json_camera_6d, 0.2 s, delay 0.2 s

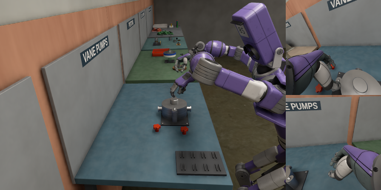R 267 -179 1560, -23 97 -11, -88 -15 46, 14, tips 15 32 124, 23 61 125, 7 61 125, -10 41 66. L 198 -11 1217, -13 77 62, 85 -23 47, 51, tips 15 -14 124, 23 -80 125, 6 -80 125, -10 -40 66. Base. Camera 698, -6 -91 -42
{"right": {"position": [0.267, -0.179, 1.560], "rotation": [-0.425, -0.200, -0.883, -0.876, -0.155, 0.456], "gripper": 0.014, "thumb": [0.015, 0.032, 0.124], "index": [0.023, 0.061, 0.125], "middle": [0.007, 0.061, 0.125], "ring": [-0.010, 0.041, 0.066]}, "left": {"position": [0.198, -0.011, 1.217], "rotation": [-0.507, -0.592, 0.627, 0.852, -0.233, 0.469], "gripper": 0.051, "thumb": [0.015, -0.014, 0.124], "index": [0.023, -0.080, 0.125], "middle": [0.006, -0.080, 0.125], "ring": [-0.010, -0.040, 0.066]}, "base": [0.000, 0.000, 0.000]}

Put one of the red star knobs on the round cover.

{"right": {"position": [0.267, -0.179, 1.560], "rotation": [-0.425, -0.200, -0.883, -0.876, -0.155, 0.457], "gripper": 0.014, "thumb": [0.015, 0.032, 0.124], "index": [0.023, 0.061, 0.125], "middle": [0.007, 0.062, 0.125], "ring": [-0.010, 0.041, 0.065]}, "left": {"position": [0.213, 0.085, 1.173], "rotation": [-0.435, -0.450, 0.780, 0.900, -0.216, 0.378], "gripper": 0.052, "thumb": [0.015, -0.013, 0.124], "index": [0.023, -0.080, 0.125], "middle": [0.006, -0.080, 0.125], "ring": [-0.010, -0.040, 0.066]}, "base": [0.000, 0.000, 0.000]}
